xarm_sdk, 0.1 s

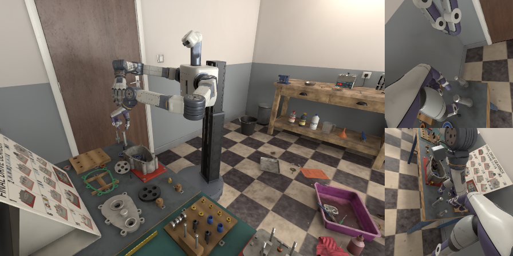R 539 33 1073, 0 0 -100, 27 96 0, 96, tips 15 -12 123, 21 106 124, 4 106 125, -13 107 122, -28 104 102. L 581 176 965, -1 0 -100, -83 56 1, 17, tips 15 -24 124, 15 -69 126, 7 -43 74, -10 -40 66, -21 -39 60. Base. Camera 621 1167 1379, -39 -82 -41, -91 42 1
right.set_servo_cartesian([539.4, 33.3, 1072.7, 180.0, -0.1, 164.4])
right.set_gripper_position(850)
right.move_thumb(15.0, -12.1, 123.1)
right.move_index(21.1, 105.7, 124.2)
right.move_middle(4.0, 106.4, 125.3)
right.move_ring(-12.5, 106.7, 121.6)
right.move_little(-28.1, 104.4, 102.2)
left.set_servo_cartesian([580.9, 176.3, 965.4, 179.6, 0.0, -123.8])
left.set_gripper_position(148)
left.move_thumb(14.9, -24.5, 124.4)
left.move_index(15.1, -69.4, 125.6)
left.move_middle(6.5, -43.1, 73.5)
left.move_ring(-9.7, -40.0, 65.7)
left.move_little(-21.5, -38.7, 59.8)
base.move(0.0, 0.0, 0.0)

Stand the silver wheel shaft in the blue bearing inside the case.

right.set_servo_cartesian([539.3, 33.2, 1072.7, 180.0, -0.1, 164.3])
right.move_thumb(14.9, -12.0, 123.1)
right.move_index(21.1, 105.6, 124.3)
right.move_ring(-12.6, 106.7, 121.6)
right.move_little(-28.2, 104.3, 102.2)
left.set_servo_cartesian([580.2, 176.4, 962.0, 179.7, 0.1, -123.8])
left.move_thumb(15.0, -24.6, 124.4)
left.move_index(15.0, -68.9, 125.6)
left.move_middle(6.5, -43.2, 73.7)
left.move_ring(-9.8, -40.2, 65.3)
left.move_little(-21.2, -38.6, 59.8)
base.move(-0.1, 0.1, 0.0)
